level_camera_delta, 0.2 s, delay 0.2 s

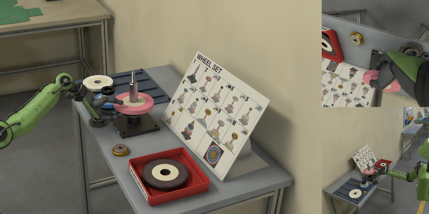R -134 829 1409, 100 -5 4, 5 100 5, 30, tips 15 26 124, 22 70 125, 4 71 125, -12 72 121. Base. Camera 930, 1 50 86, 100 -2 0

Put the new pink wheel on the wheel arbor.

R497530499500496500498t500499500i500497500m500498500r500499501 B500500500
